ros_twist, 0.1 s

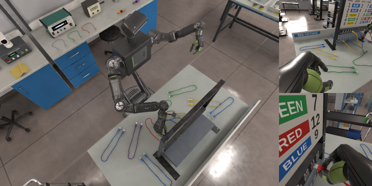R 638 -282 203, 56 -3 -83, 3 -100 5, 2, tips 16 35 125, 16 59 126, 7 45 62, -11 43 56, -22 42 51. L 332 417 287, -11 -63 -77, -99 16 0, 14, tips 15 -27 124, 15 -67 126, 6 -43 74, -10 -41 66, -22 -40 59. Base. Camera 767 -560 1322, -39 31 -87, 69 72 -6

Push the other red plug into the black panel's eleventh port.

right_twist: {linear: {x: 0.000, y: 0.000, z: 0.000}, angular: {x: 0.01, y: 0.10, z: 0.00}}
right_gripper: {position: 0.000}
right_thumb: {thumb_x: 0.000, thumb_y: 0.000, thumb_z: 0.000}
right_index: {index_x: 0.000, index_y: 0.000, index_z: 0.000}
right_middle: {middle_x: 0.000, middle_y: 0.000, middle_z: 0.000}
right_ring: {ring_x: 0.000, ring_y: 0.000, ring_z: 0.000}
right_little: {little_x: 0.000, little_y: 0.000, little_z: 0.000}
left_twist: {linear: {x: 0.000, y: 0.000, z: 0.000}, angular: {x: 0.00, y: 0.00, z: 0.00}}
left_gripper: {position: 0.014}
left_thumb: {thumb_x: 0.000, thumb_y: 0.000, thumb_z: 0.000}
left_index: {index_x: 0.000, index_y: 0.000, index_z: 0.000}
left_middle: {middle_x: 0.000, middle_y: 0.000, middle_z: 0.000}
left_ring: {ring_x: 0.000, ring_y: 0.000, ring_z: 0.000}
left_little: {little_x: 0.000, little_y: 0.000, little_z: 0.000}
cmd_vel: {linear: {x: 0.000, y: 0.000}, angular: {z: 0.00}}
